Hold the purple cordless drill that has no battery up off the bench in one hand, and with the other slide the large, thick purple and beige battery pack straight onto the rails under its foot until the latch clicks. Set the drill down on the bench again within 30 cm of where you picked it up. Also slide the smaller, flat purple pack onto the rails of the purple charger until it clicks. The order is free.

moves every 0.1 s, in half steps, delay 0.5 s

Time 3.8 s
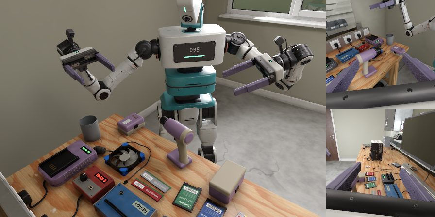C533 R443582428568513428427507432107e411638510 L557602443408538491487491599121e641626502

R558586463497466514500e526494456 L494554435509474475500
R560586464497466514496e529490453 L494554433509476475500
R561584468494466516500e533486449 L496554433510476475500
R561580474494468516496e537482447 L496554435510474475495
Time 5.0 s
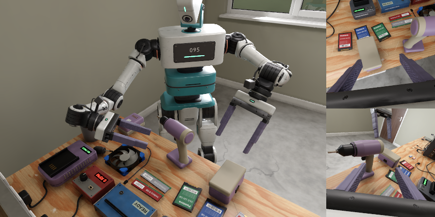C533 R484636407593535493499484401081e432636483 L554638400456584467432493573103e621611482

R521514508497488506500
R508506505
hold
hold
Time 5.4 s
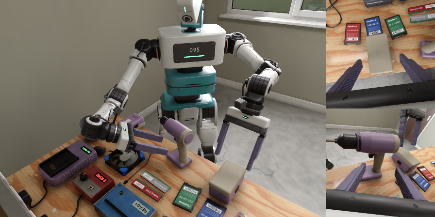C533 R497646411588545515525482405081e441631475 L553647389473590467422499563103e606605476

R502500498502500500496 L498502500500500502497
R516508504 L496516496
R533518507500500500491 L495530491
R549528511 L491540491
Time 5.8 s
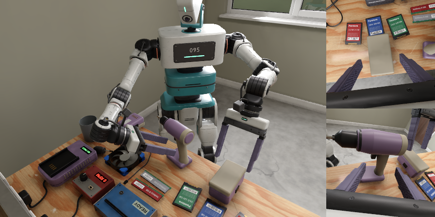C533 R501649413585548521533482408081e445629472 L553647389474591467422500562103e603604476

R557532514 L491540489500500500496
R553532513 L491540489
R545526510 L491538489
R535520509 L493532489
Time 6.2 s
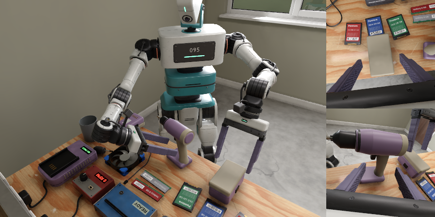C533 R504650413585548521533482407079e445629472 L553649388474591467422500562100e603605476

R527514507 L495522491
R514508503 L496512496
hold
hold
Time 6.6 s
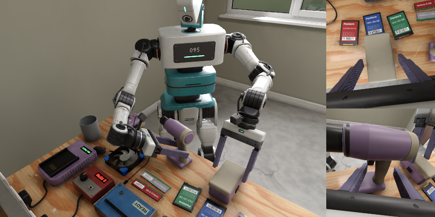C533 R515656416585548521533482407072e449636475 L551658386473591467422499562096e600608476

R500498500500500500460 L500498500500500500460
R500500500500500500460 L500500500500500500460
R500500500500500500460 L500500500500500500460
R500500500500500500460 L500500500500500500460
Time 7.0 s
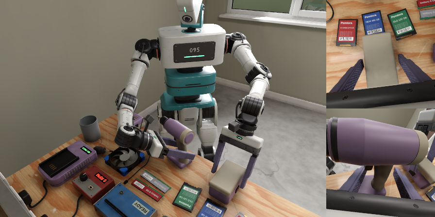C533 R520659417585548521533482407072e451638476 L550662384473591467422499562096e596609475

R500500500500500500462 L498500500500500500460
L498500500500500500490
L498500500500500500490
L498500500500500500490
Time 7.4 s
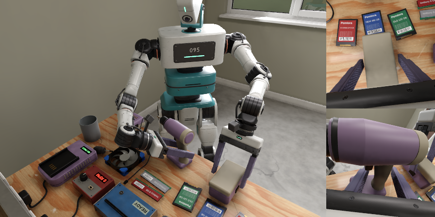C533 R520659417585548521533482407049e451638476 L550662384473591467422500562084e596609475

hold
hold
hold
hold
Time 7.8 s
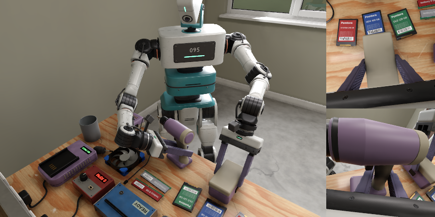C533 R520659417585548521533483407034e451638476 L550662384474591467422500562076e596609475

L498478500
L498452500500500502500
L498418502493502511500
L501396506488502525500
L507404509485502531500
L505416509485502533500e564528520
L503426512485502535500e556536522
L503426510485502535500e554530525
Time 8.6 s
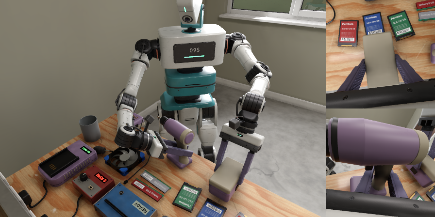C533 R520659417585548522533483407034e451638476 L549657384473591468422499562076e596607475

L503428510485502535500
L501430510485502535500
L503436510485502535500
L503440510485502533500
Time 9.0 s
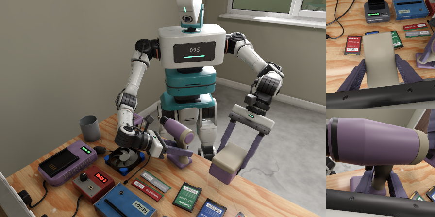C533 R520659417585548522533483407034e451638476 L550640386453579460424488564076e610609478

L503450510485502533500
L503456508485502535500
L503472508485502535500
L501486506485500535500
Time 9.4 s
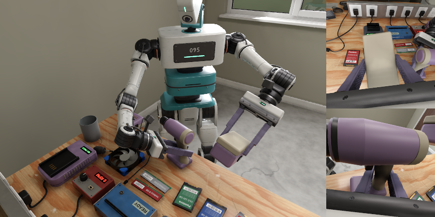C533 R520659417585548522533483407034e451638476 L551626388435560453430477567076e620616483

L498506504485500533500
L498518500487502533500
L498518500490502525500
L500512500492500517500
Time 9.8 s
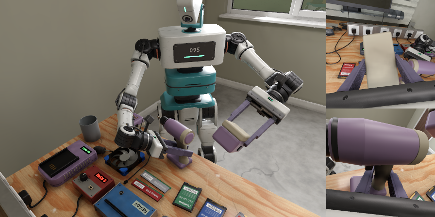C533 R520659417585548522533483407034e451638476 L551617390422537449438468571076e624624488

L500500502495500512500
L500496502
L498492502498500504500
hold
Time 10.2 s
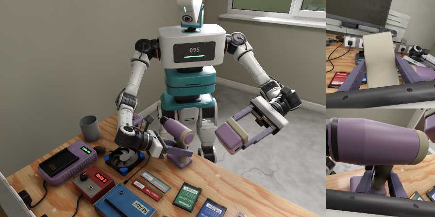C533 R520659417585548522533483407034e451638476 L551620390416513447447461575076e622637495

R500496500 L498494504496500502500
R500476500 L499488512490496501500
R500448500 L502484520484492500500
R504408500506502499500 L503478530474486497500
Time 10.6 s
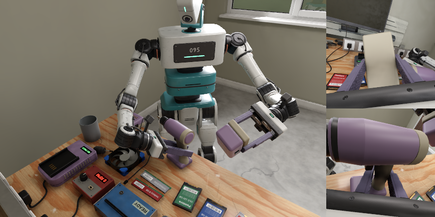C533 R520659417585548522533483407034e451638476 L551621390416507447449460576076e620641497

R504384500516504500500 L504472539468484495500
R506384499526508501500 L504470545466484495500
R508396499532510499500 L504470543465482493500
R510404499536510498500 L502470542465482493500
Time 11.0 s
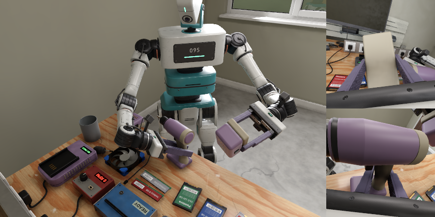C533 R520658417585548521533482407034e450638476 L551621391417505444447464576076e620642498

R508408497536510498500 L502466544464482495500
R508412497534510497500 L501466546464482495500
R508412497532510497500 L501466546464482495500
R508412497534510497500 L501466546464484495500
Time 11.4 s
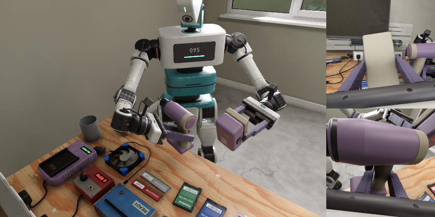C533 R521636416586544524529496404034e451630471 L552617399425497434435484574076e624649507

R509412495534512497500 L500466546465484493500
R510414497534512497500 L501466546465482493500
R510414497532510497500 L501466546464480495500
R510414497532510499500 L501466548464482495500
